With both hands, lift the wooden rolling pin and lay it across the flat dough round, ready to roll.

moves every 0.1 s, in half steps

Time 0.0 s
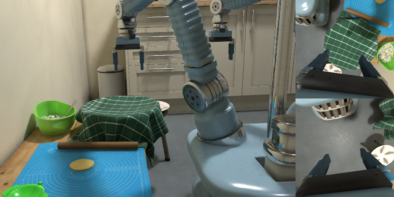C515 R583545582500600500400500495094e631477519 L482547543500600500400500495094e523474475

R502498498 L502496498
R502502498 L502502498
R502514500e500518500 L502514500e500518502
R502532500e500536500 L500532500e500536502
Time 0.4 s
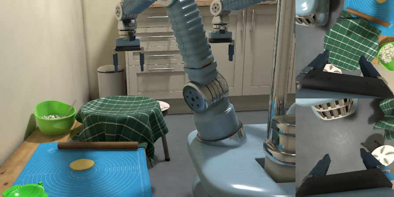C515 R583547582500600500400500494094e631478519 L482549543500600500400500495094e523475475

R502548500e500548502 L500546500e498548500
R500552498e498546502 L500550498e498546500
R500546498e498544500 L502546498e500544500
R500544498e498544500 L502544498e500544502
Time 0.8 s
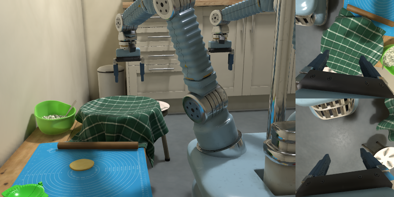C515 R583558582500600500400500495094e631487519 L482560543500600500400500495094e522484476

R502540500e500544500 L502540500e500544500
R502536500e500544500 L502536500e500544500
R502526500e502544500 L500526500e502544498
hold
